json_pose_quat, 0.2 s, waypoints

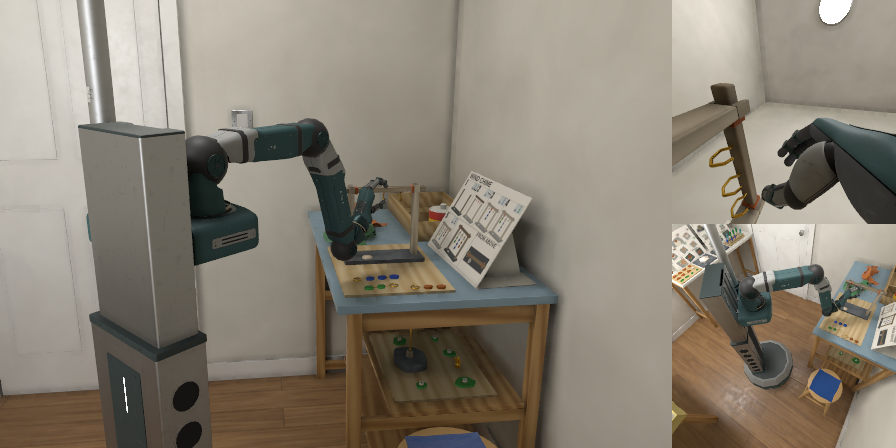R 741 40 243, 100 4 4, -4 0 100, 42, tips 15 18 125, 21 77 126, 5 72 124. Base. Camera -661 -1048 648, 71 65 -27, 67 -74 0
{"arm": {"position": [0.741, 0.040, 0.243], "rotation": [0.500, 0.481, 0.499, 0.519], "gripper": 0.042, "thumb": [0.015, 0.018, 0.125], "index": [0.021, 0.077, 0.126], "middle": [0.005, 0.072, 0.124]}, "base": [0.000, 0.000, 0.000]}

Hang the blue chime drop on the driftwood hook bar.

{"arm": {"rotation": [0.498, 0.480, 0.500, 0.521], "gripper": 0.062, "thumb": [0.015, -0.007, 0.124], "index": [0.016, 0.102, 0.125], "middle": [0.005, 0.044, 0.086]}}
